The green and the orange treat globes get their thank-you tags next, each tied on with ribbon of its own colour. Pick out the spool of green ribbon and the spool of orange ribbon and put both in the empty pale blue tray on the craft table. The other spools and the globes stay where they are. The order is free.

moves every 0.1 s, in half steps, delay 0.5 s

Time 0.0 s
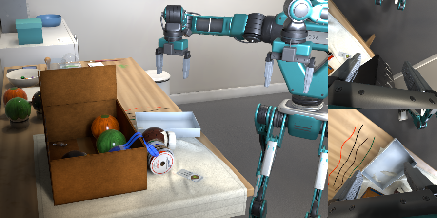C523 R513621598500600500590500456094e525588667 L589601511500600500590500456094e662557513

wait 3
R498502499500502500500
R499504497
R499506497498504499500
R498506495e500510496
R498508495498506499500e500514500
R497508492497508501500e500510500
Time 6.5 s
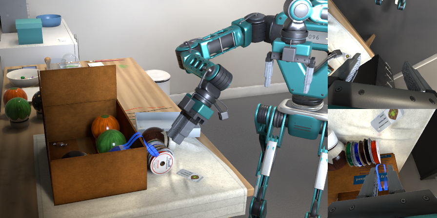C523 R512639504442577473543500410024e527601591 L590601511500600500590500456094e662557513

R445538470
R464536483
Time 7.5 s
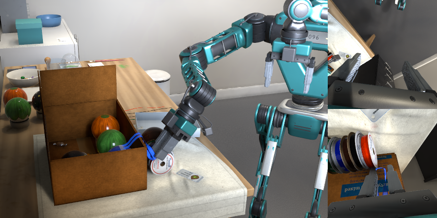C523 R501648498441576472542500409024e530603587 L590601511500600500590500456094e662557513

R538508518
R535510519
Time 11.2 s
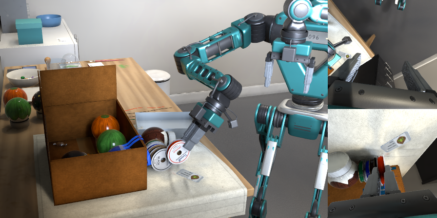C523 R523644513442577473543501410015e525605596 L590601511500600500590500456094e662557513

R464496580531478509500e473480565
R460500581531478509500
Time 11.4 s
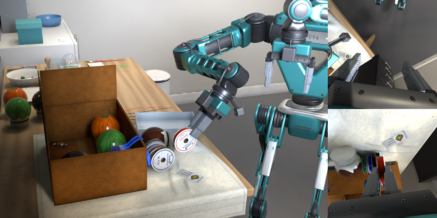C523 R527636517441577475547507412015e524600596 L590601511500600500590500456094e662557513

R460502581528480510500
R460504581528480510500
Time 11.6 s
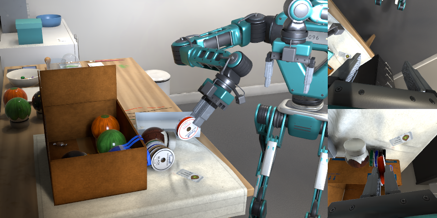C523 R527631524441578479553518417015e522597599 L590601511500600500590500456094e662557513

R460504579531480509500
R459502578531480509500
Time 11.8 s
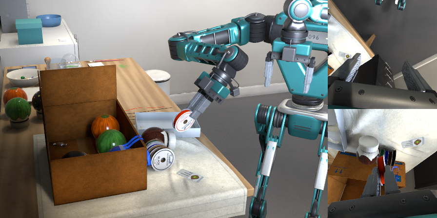C523 R523630533440578482559529425015e518595606 L590601511500600500590500456094e662557513

R459502578529480508500
R460502579529480508500
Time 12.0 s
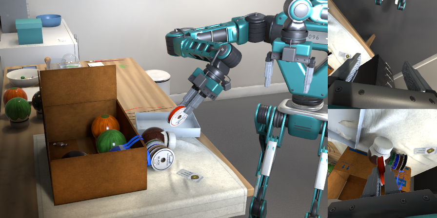C523 R518630542438577486564539434015e516594614 L590601511500600500590500456094e662557513

R460508579528480510500
R459514576528480510500
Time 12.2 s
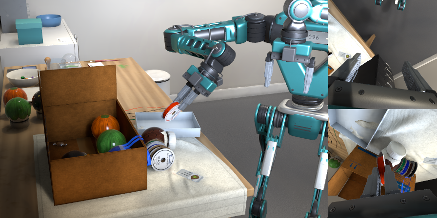C523 R514631551436576490567549444015e515592622 L590601511500600500590500456094e662557513

R461526573529480508500
R465538568529480508500
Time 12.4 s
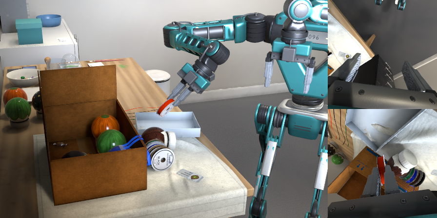C523 R509631560435575493570556456015e515590631 L590601511500600500590500456094e662557513

R472542557525482508500
R477540545519486506500
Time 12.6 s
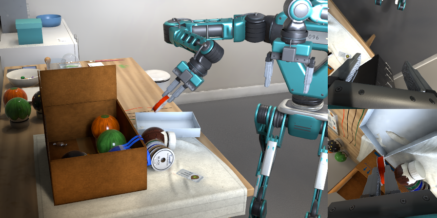C523 R505632569432574496571563468015e515589640 L590601511500600500590500456094e662557513

R487526525511492505500
R496510509504496502500
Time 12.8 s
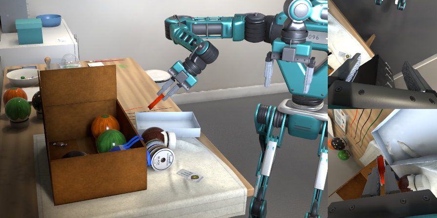C523 R500635577430572499571568481015e517587648 L590601511500600500590500456094e662557513

hold
hold
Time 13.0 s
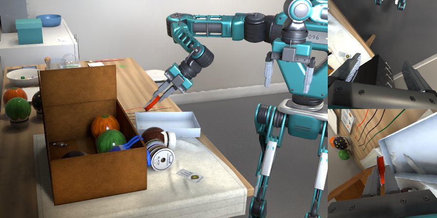C523 R497639584428569500569572493015e518586653 L590601511500600500590500456094e662557513

hold
hold
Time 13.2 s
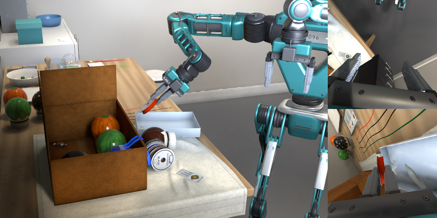C523 R495643587427568501568573499015e519586655 L590601511500600500590500456094e662557513

R501498498
hold
